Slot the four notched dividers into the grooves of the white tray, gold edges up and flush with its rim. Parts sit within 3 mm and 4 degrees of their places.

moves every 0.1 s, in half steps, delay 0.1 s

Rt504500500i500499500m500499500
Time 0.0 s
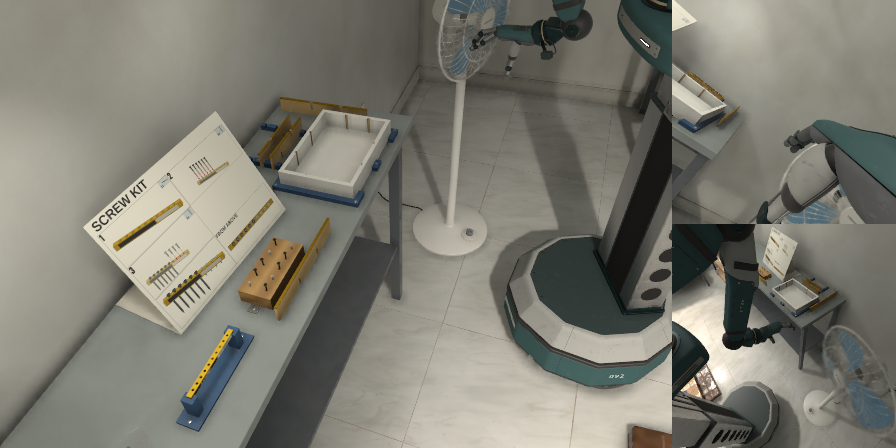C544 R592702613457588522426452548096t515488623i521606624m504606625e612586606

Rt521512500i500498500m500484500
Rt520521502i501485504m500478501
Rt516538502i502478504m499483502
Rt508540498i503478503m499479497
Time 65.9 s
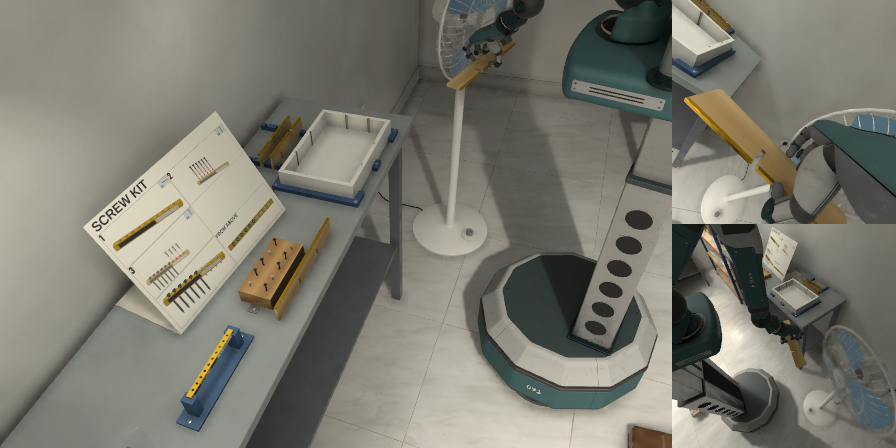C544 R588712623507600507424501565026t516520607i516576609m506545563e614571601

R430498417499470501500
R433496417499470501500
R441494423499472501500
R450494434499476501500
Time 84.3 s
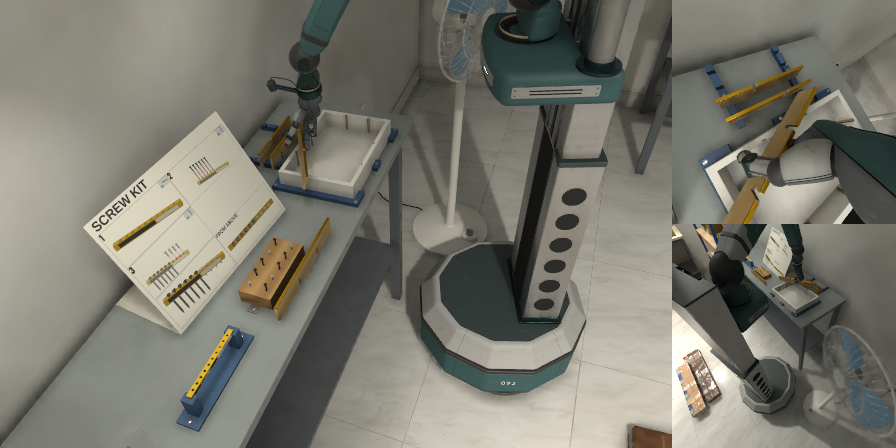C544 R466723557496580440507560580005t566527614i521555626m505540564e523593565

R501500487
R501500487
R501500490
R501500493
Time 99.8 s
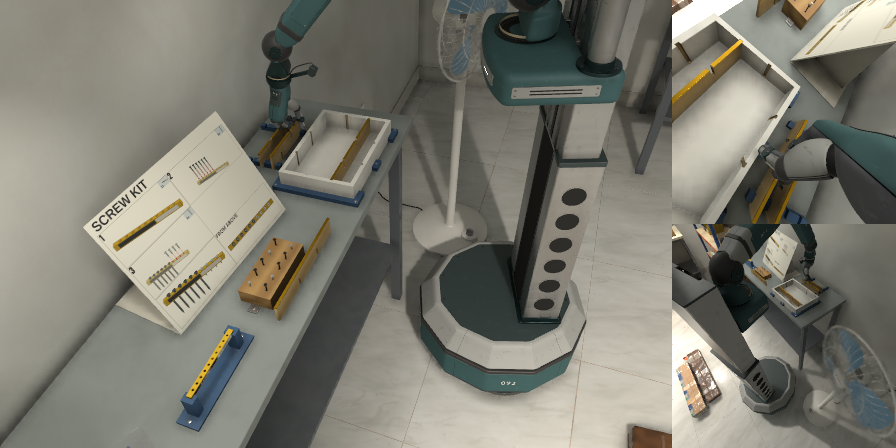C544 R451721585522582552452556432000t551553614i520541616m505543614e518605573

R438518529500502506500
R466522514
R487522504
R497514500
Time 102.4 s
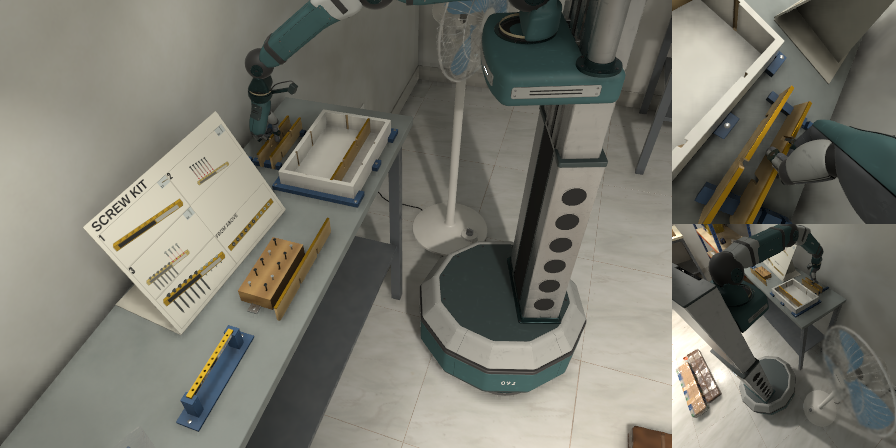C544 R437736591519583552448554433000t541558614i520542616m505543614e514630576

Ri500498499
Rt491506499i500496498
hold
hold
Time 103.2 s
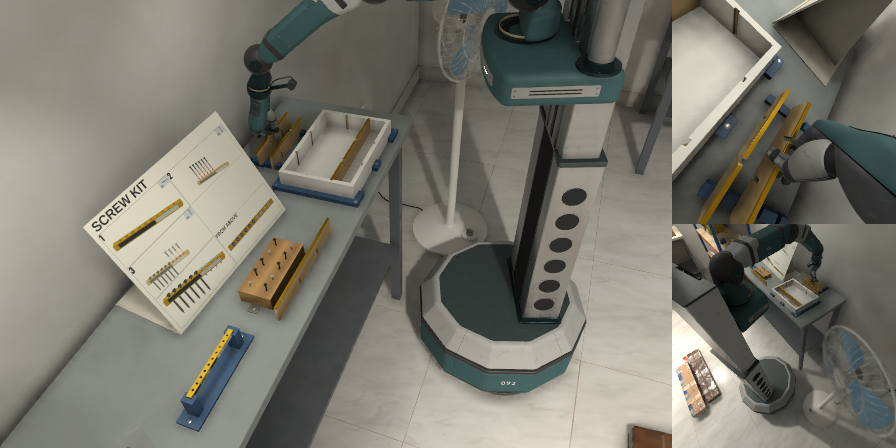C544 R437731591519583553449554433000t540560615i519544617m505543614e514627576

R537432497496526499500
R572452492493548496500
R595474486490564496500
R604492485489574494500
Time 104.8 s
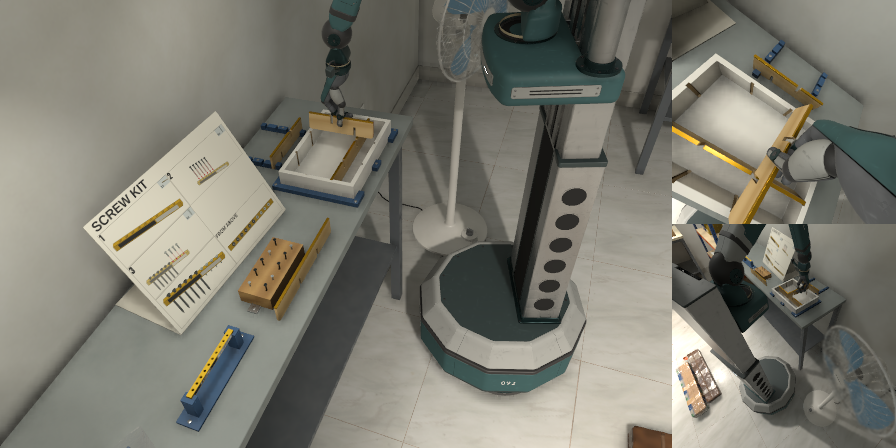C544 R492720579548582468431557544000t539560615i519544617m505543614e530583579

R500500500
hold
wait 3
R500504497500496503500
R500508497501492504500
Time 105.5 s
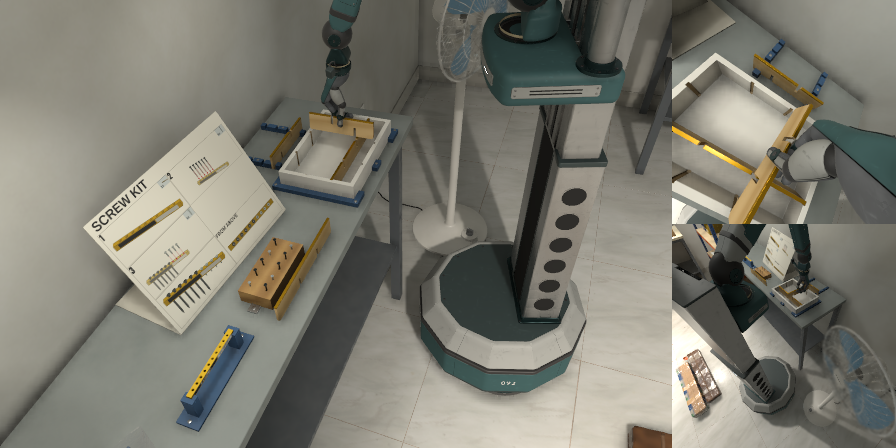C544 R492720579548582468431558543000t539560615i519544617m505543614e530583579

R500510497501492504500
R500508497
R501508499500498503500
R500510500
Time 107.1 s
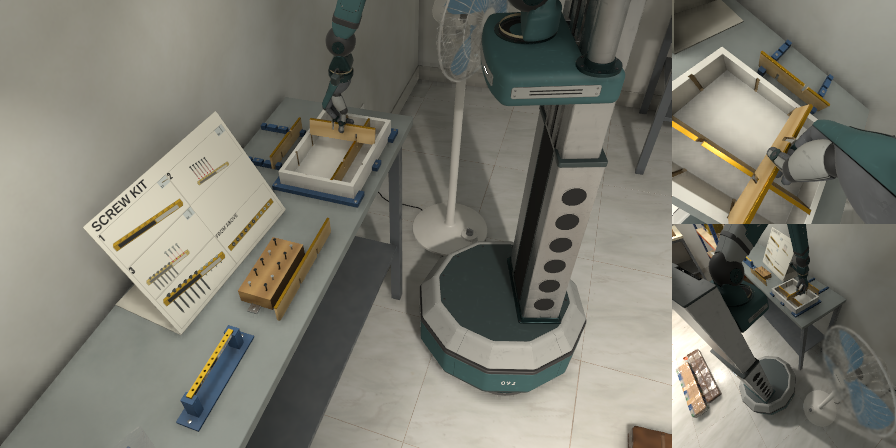C544 R493725579547584471427555540000t539560615i519544617m505543614e528585579

hold
hold
R500502500
R500504497
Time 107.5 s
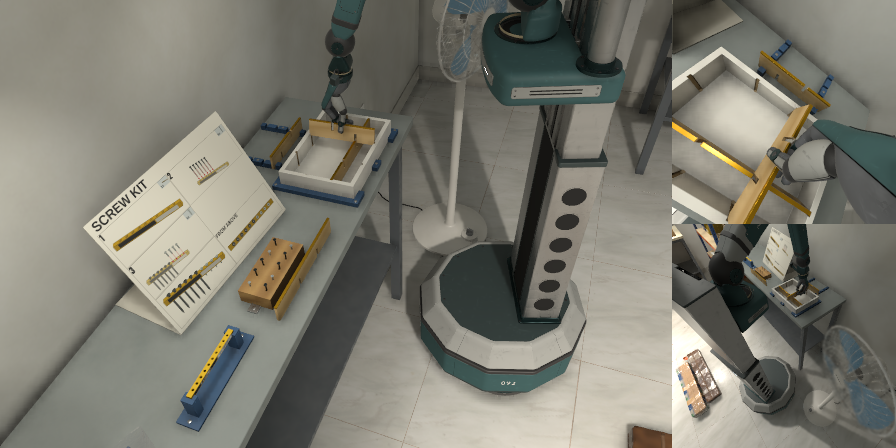C544 R492725579547584471427555540000t539560615i519544617m505543614e528586579

hold
hold
hold
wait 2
R500500497
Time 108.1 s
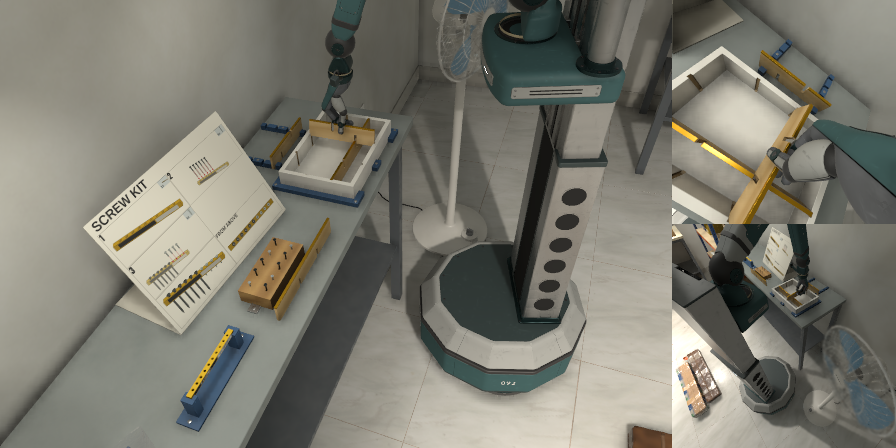C544 R492726579547584471427555540000t539560615i519544617m505543614e528586579

R497502494500498500500
R497504492
R497504492
R497506492
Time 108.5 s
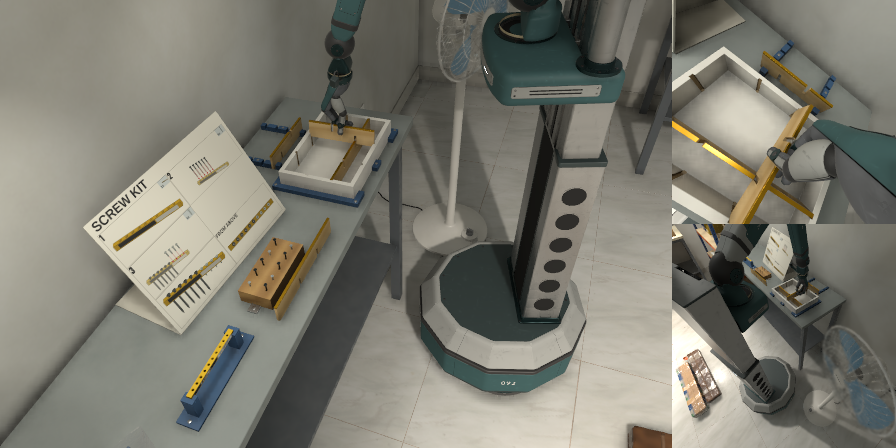C544 R492726578547584472426555540000t539560615i519544617m505543614e527586578

R497510494
R499512496
R500512497
R500512497
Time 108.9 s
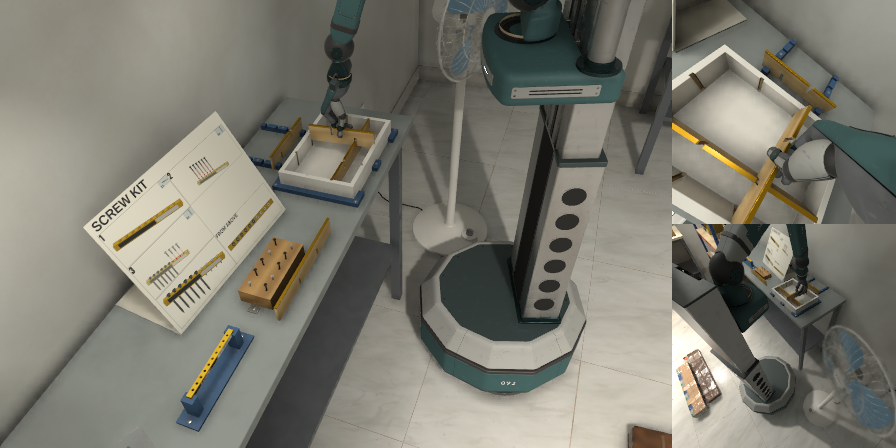C544 R492728577547584472426555539000t539560614i519543617m505543614e526588578

R500512497
R500512497
R499512499
R499512499
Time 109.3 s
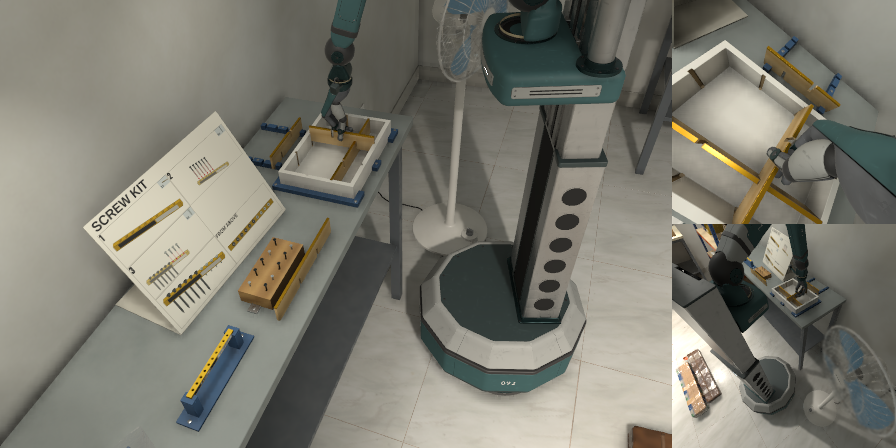C544 R492730577547584472426555539000t540560614i519543617m505543614e525590578

R500514500
R500514500
R501514499
R500514500
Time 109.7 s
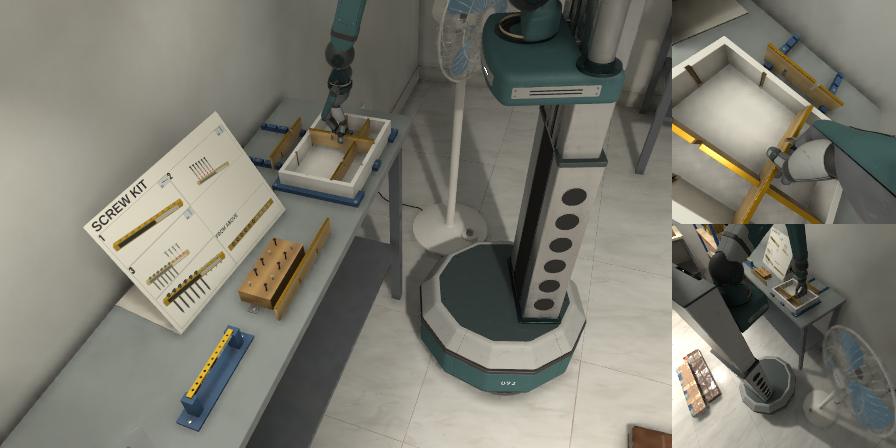C544 R492733577547584472426555539000t540560614i519543617m505543614e524592578

R500514500
R500512500
hold
hold
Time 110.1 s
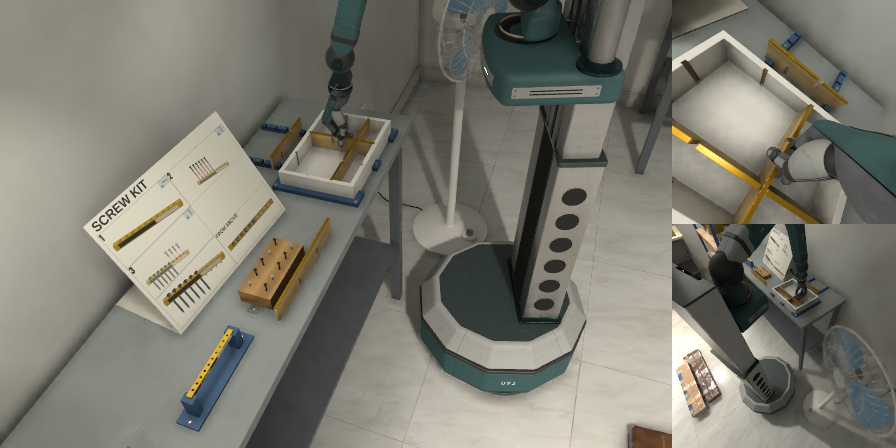C544 R491735577547584472426555539000t540560615i519543617m505543614e523594578

Rt500496502i500498498
Rt513489502i501497498
Rt514484504i501496497
R501502499t514483503i500496497
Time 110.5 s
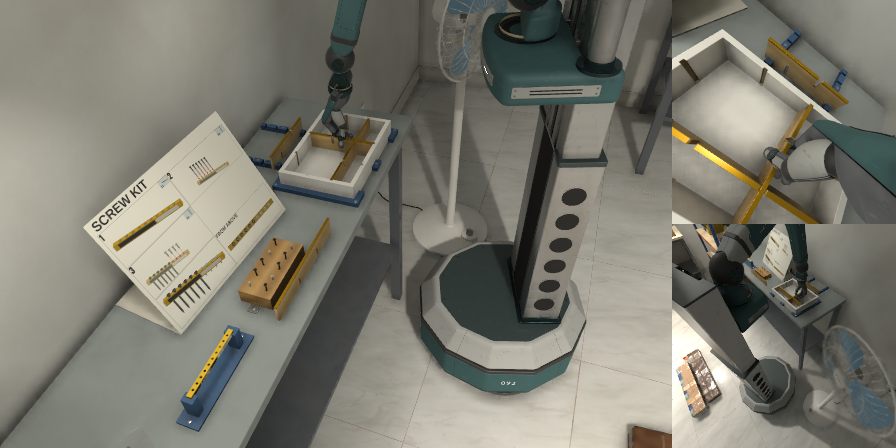C544 R492735577547584472426555539000t546554616i520542616m505543614e523594578

Rt512497497
Rt508508493
R500498489500496500500t504511494i501502502
Rt500509496i502505504
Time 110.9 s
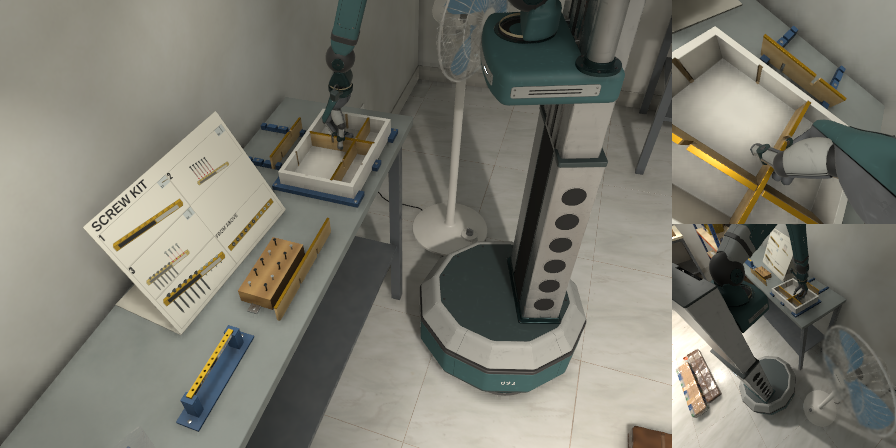C544 R492736578546583470427555541000t561549613i519538613m505543614e523594579

Ri503509507
Rt499502499i502511507
Rt499501500i501511506
R497500494i499509503
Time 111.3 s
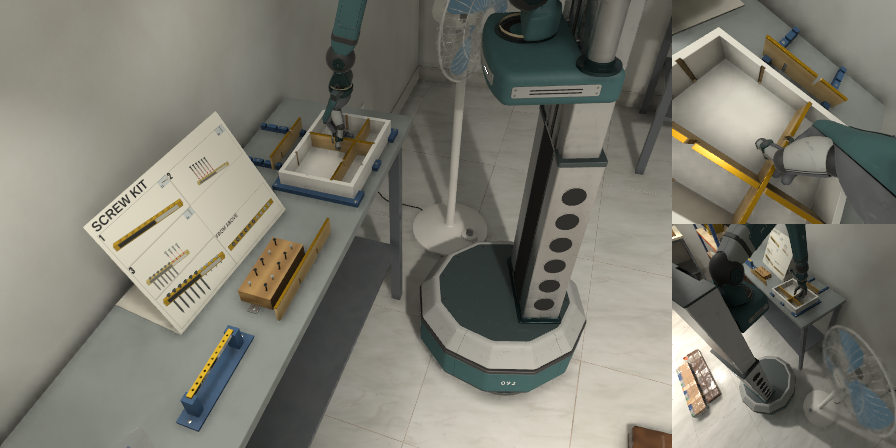C544 R492735577547583471427555540000t560555611i521543618m505543614e523594578

R497498497i498504500
R499486501500500500500i499499497
R501468507500502500500i500492494
R500446506499506499500i501486491
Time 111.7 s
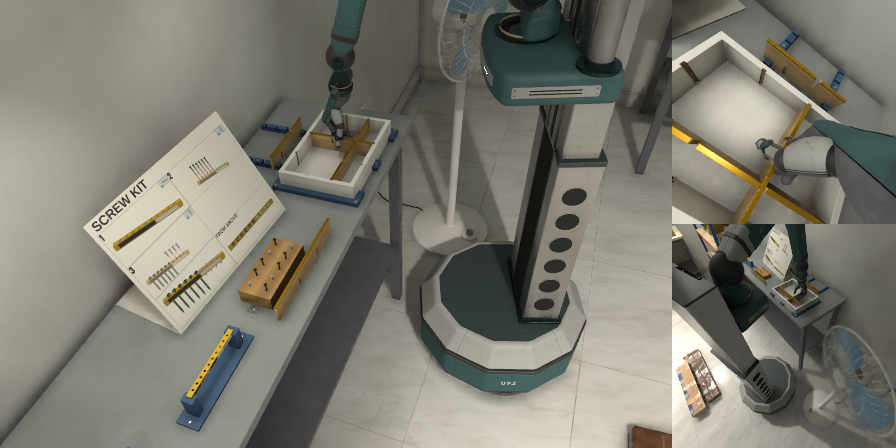C544 R492733577547584471427555540000t560556611i520547618m505543614e524593578

R493432504499514499500t498498502i500492496
R472450503497538497500t496495504i500499501
R451476502497560494500t495494504i500504504
R441494501496572493500t495494503
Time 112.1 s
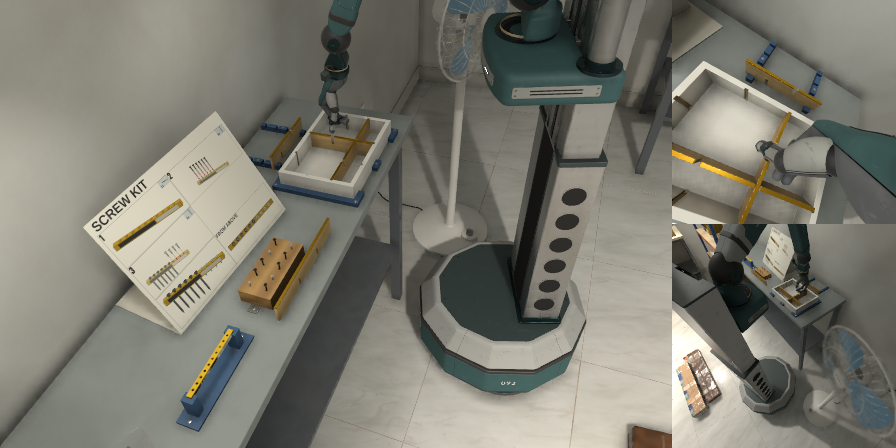C544 R488722578541583461437556554000t557553614i520538614m505543614e528585578

R441498498496574493500t497496502
R439498496497574494500
R436498499500574494500
R434500499500576494500
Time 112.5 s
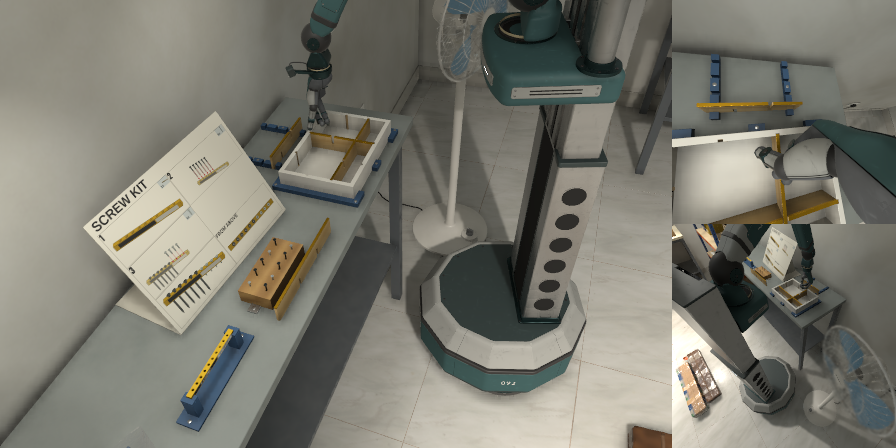C544 R474721577517580442478560577000t553548616i520541616m505543614e526589578

R434500499500576494500t499499500
R434500499503574494500
R434502499503572494500
R443510501503560494500
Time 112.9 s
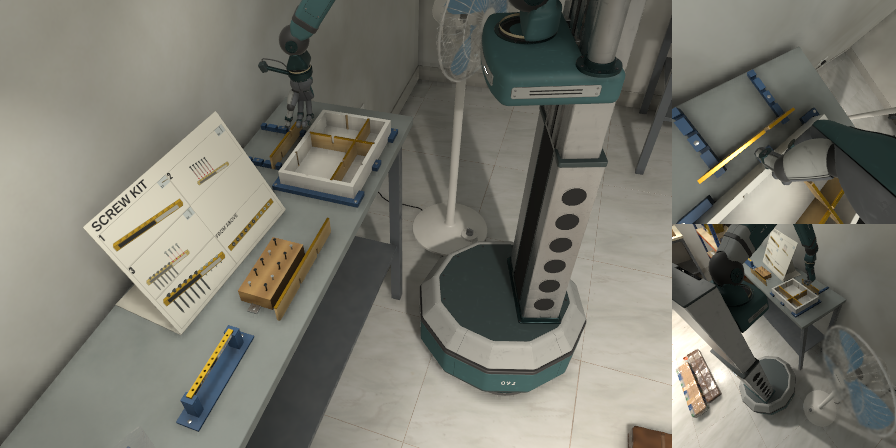C544 R458721577487580442525560576000t552547616i520541616m505543614e522596576

R458518500503546497500
R477522500501526499500
R492522500
R499514501
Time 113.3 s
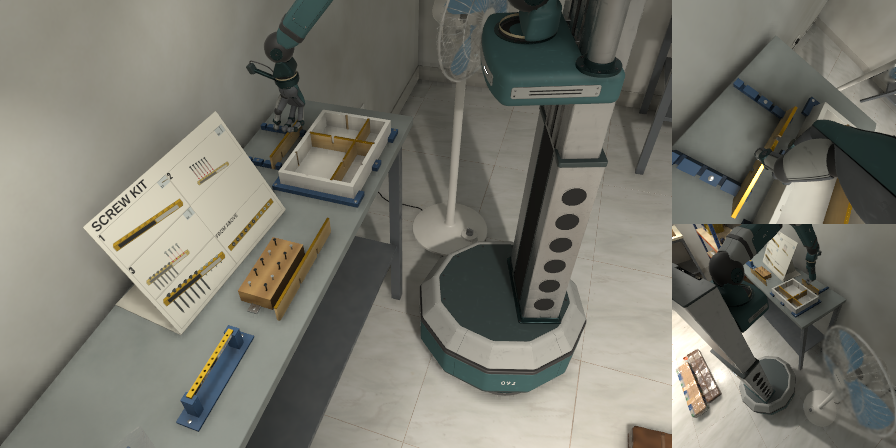C544 R450725577474582448547557567000t552547616i520541616m505543614e518605575

hold
hold
hold
hold
R501510499
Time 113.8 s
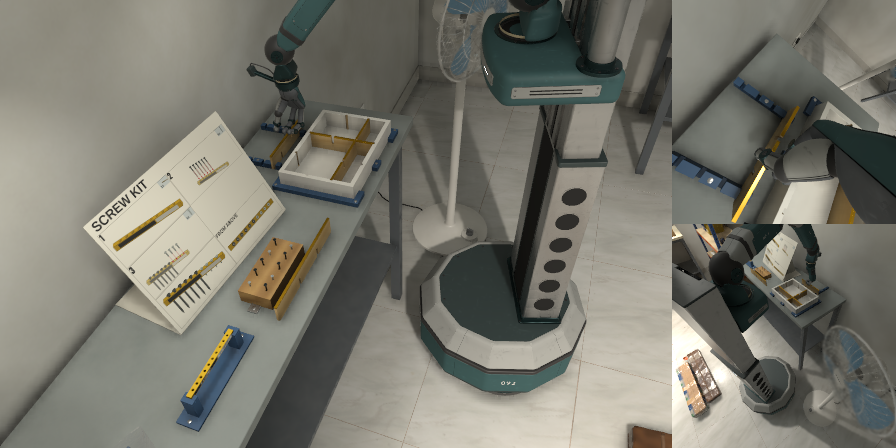C544 R450726577474582448547557567000t552547616i520541616m505543614e518607575

R503520500
R503528500
R501532501
R500530500
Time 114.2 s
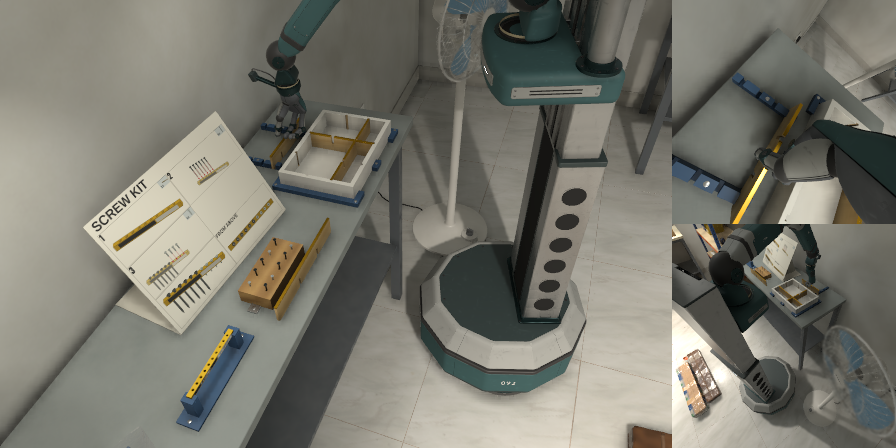C544 R450731577474582448547557567000t552547616i520541616m505543614e517609575

R500524500
R500514500
R500508500
R500504500
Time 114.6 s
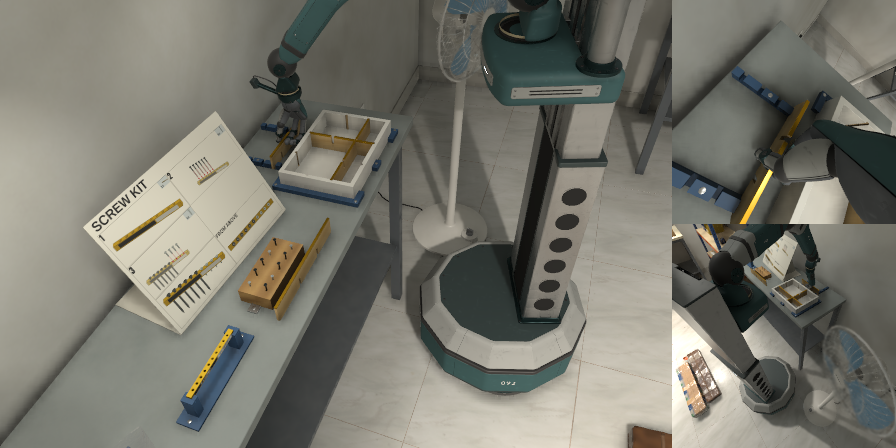C544 R450735577474582448547557567000t552547616i520541616m505543614e516613575

hold
hold
Rt487509499
Rt487513496
R500500500t488512496
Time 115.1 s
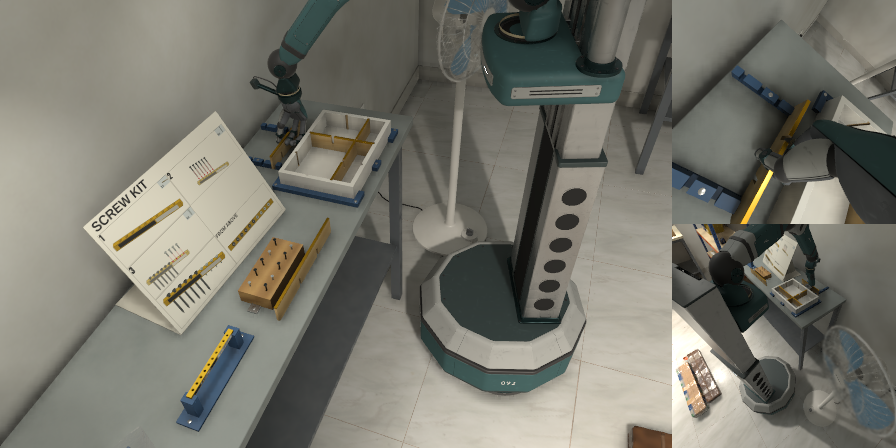C544 R450736577474582448547557567000t552547616i520541616m505543614e516614575

Rt490510496i500501500
Rt489511496
Rt488511496
Rt488511496i500499500
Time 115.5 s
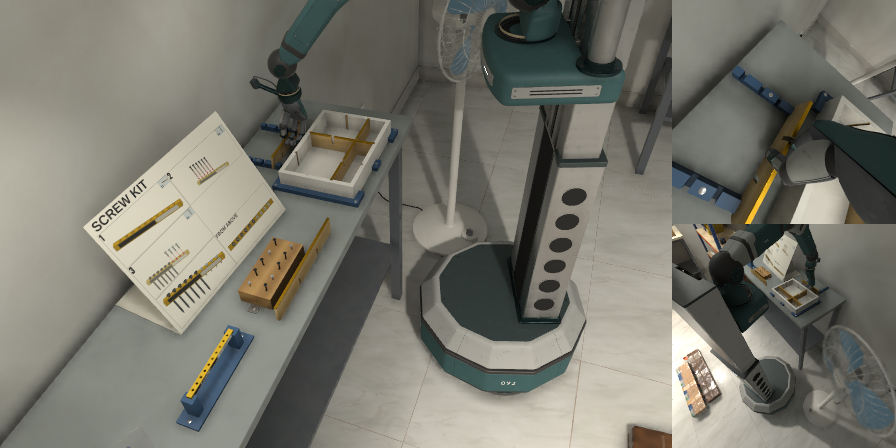C544 R450736577474582448547558567000t540557614i520542616m505543614e516614575

R501502501500502500500t490508497i500497499
Rt491507497i500497499
hold
hold
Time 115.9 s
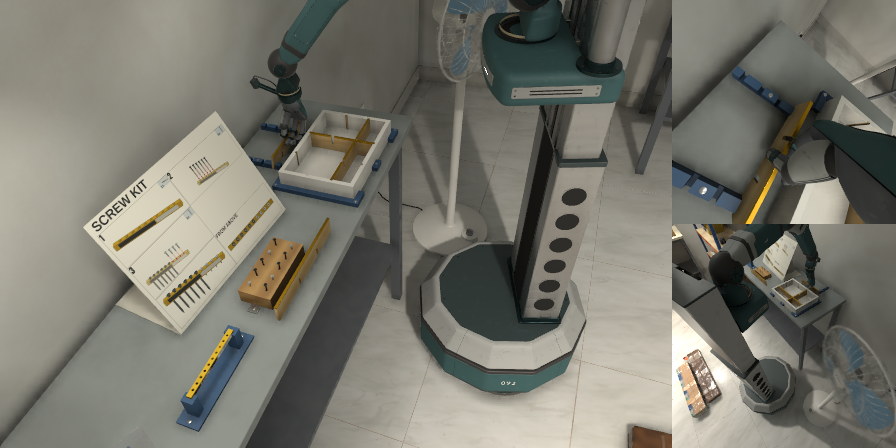C544 R450735577473581449547558567000t540558614i520543617m505543614e516613575

R501488501
R500470500
R500444500
R506426497500496500500
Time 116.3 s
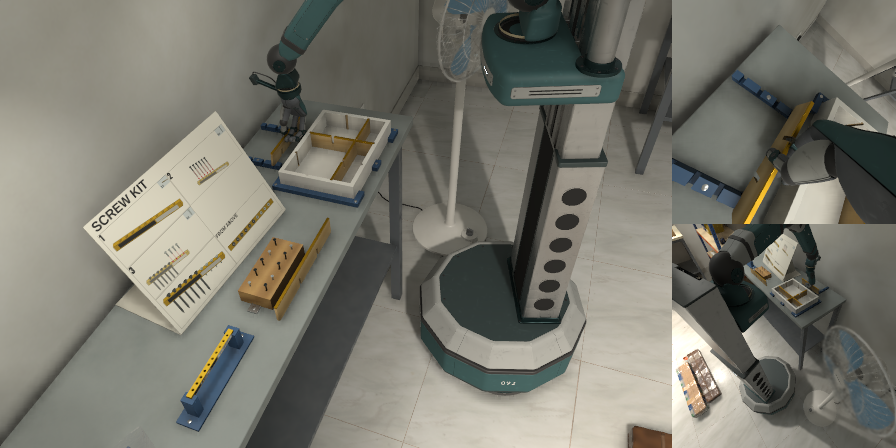C544 R450731577473582449547558567000t540558614i520543617m505543614e516611575

R528432486499474501500
R549450473497452503500
R563474464497436503500
R570492460497428503500
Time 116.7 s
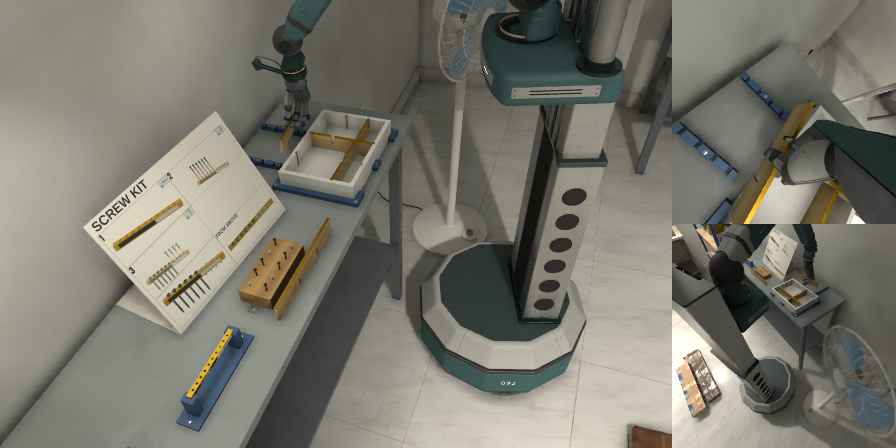C544 R458718573485580442528559575000t540558614i520543617m505543614e521597574

R567500463499426504500
R560500464499424504500
R552500467499424504500
R545500468499426504500
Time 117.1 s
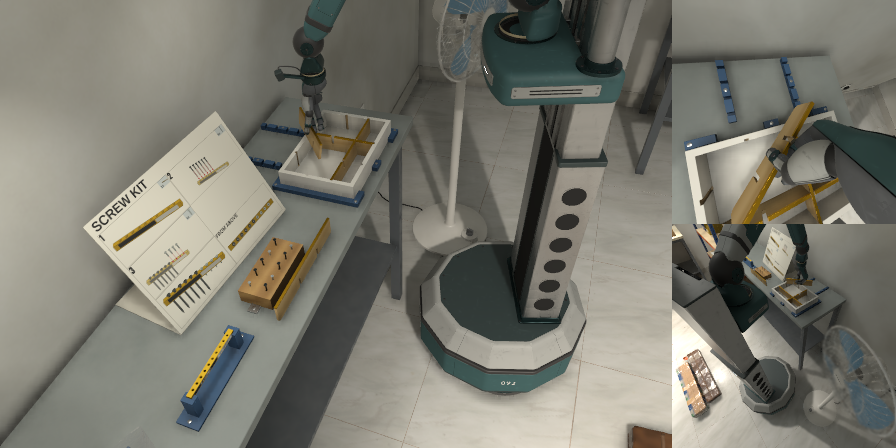C544 R473718564516580442482561577000t540558614i520543617m505543614e525588571

R536500471500426503500
R531500474500426503500
R522502480500438503500
R515504484500452503500
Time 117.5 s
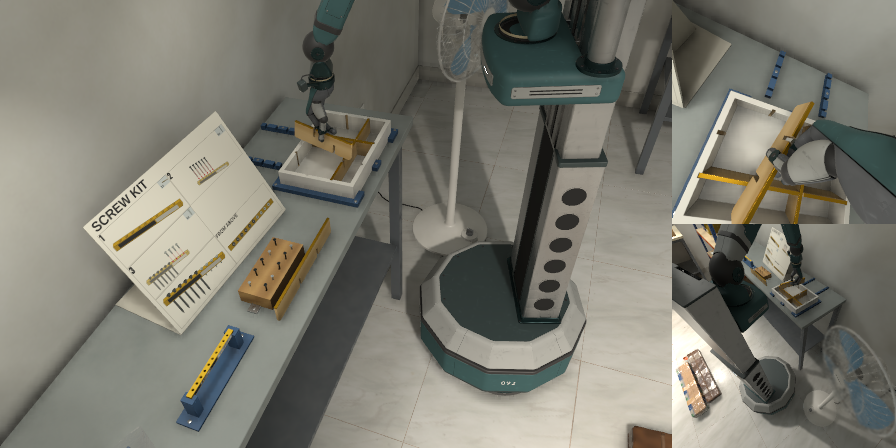C544 R482718559542580458442559556000t540558614i520543617m505543614e527585567

R510508490500468503500
R506510494500484500500
R503508497
hold
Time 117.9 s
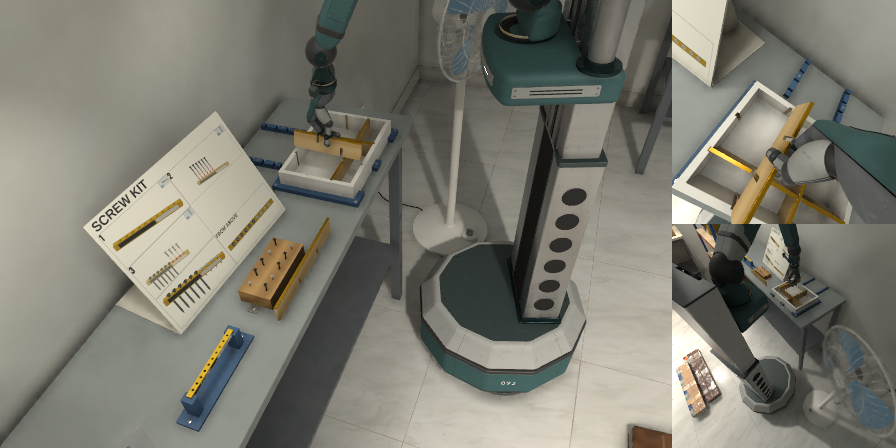C544 R484720557549581468431559543000t540558614i520543617m505543614e527585565

hold
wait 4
R499504499500498500500
R499510496500494500500
R499510496
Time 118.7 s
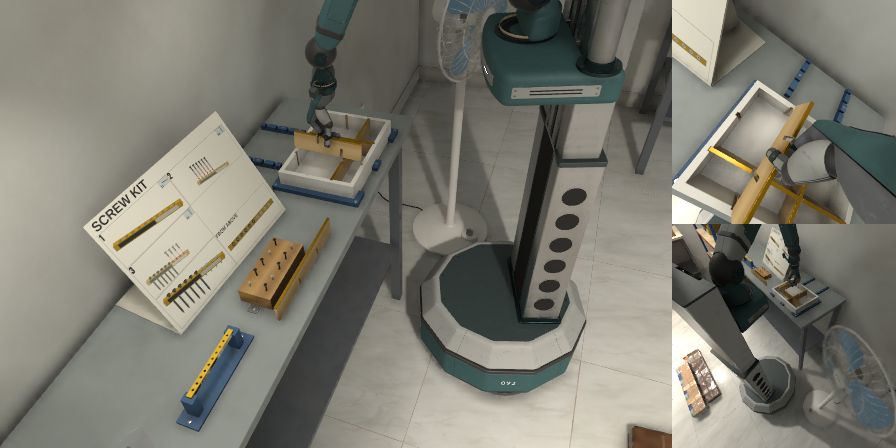C544 R484720557549581468431559543000t540558614i520543617m505543614e526586565

R500508497500498497500
R500508497
R500510500500500500500
R500508500
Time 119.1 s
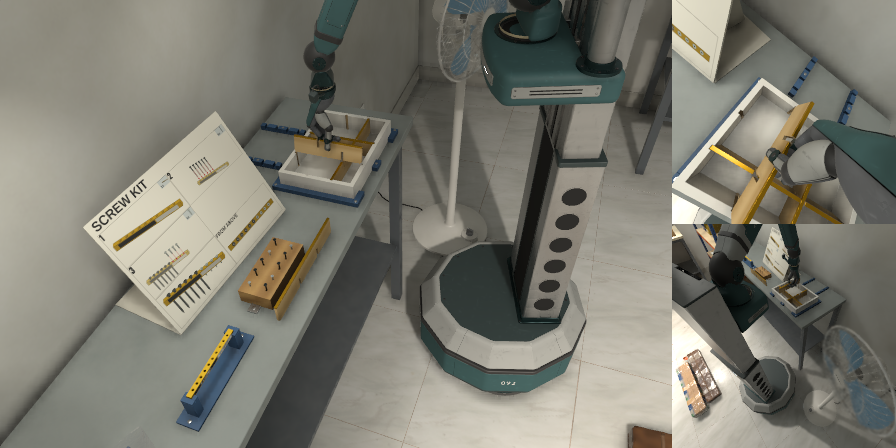C544 R484723556551580469431560541000t540558614i520543617m505543614e525588565

R500506500
R500504500
R500502503
R501500504
